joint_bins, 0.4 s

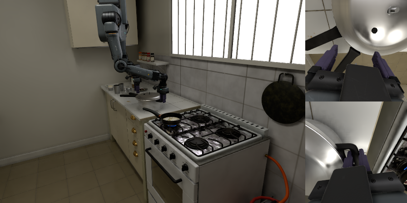R joints 3 3 -16 74 -14 -76 -19, 408 -148 94, -1 0 -100, 75 -66 0, 17. L joints -7 12 -68 101 31 -86 52, 172 -17 160, 0 0 -100, 27 -96 0, 94. Torso joints 786. Base. Camera 381 -1776 607, -4 95 -30, 100 3 -4

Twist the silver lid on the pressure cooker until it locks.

128 128 128 128 128 128 128 1 127 144 111 132 99 138 94 254 128 128 128 128
